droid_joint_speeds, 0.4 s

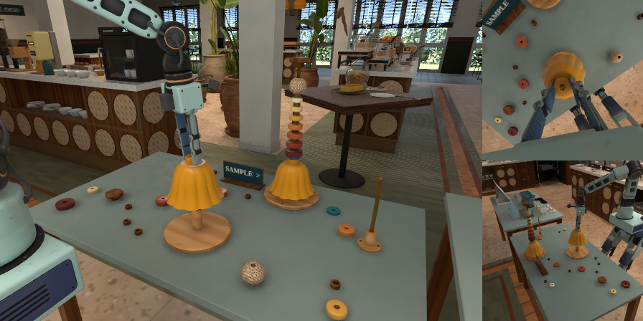R joints -54 38 -75 114 44 57 -16, 480 -28 244, 9 -4 -100, -41 -91 0, 37. Torso joints 332. Base. Camera -106 -493 524, 81 44 -38, 48 -88 0

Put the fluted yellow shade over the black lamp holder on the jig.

[0.26, 0.21, 0.40, 0.14, 0.37, -0.34, -0.26, 0.80, 0.001, 0.000, 0.000, 0.000]
